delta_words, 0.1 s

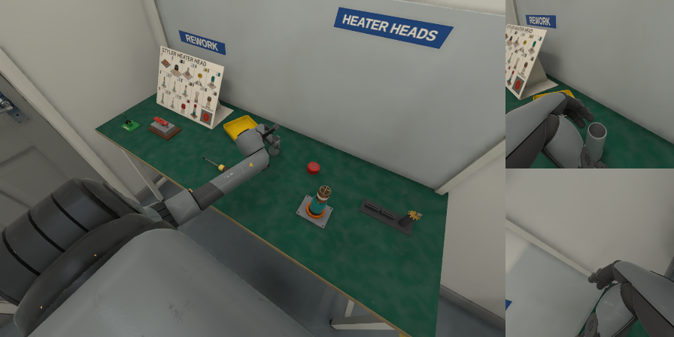R 508 278 106, -27 20 94, 92 34 19, 96, tips 17 -13 122, 29 106 123, 6 107 125, -18 107 121. L 82 586 605, 62 74 24, 37 -1 -93, 67, tips 17 -5 124, 27 -88 125, 6 -88 125, -13 -40 67. Base. Head 35 52. Camera 716, 0 79 61, 100 0 0

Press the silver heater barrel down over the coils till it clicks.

R right 0t500500500 L left 20 down 33 away 25 tipaway 1 ccw 4 open 1t500500500i500500500m500500500r500500500 B500500500
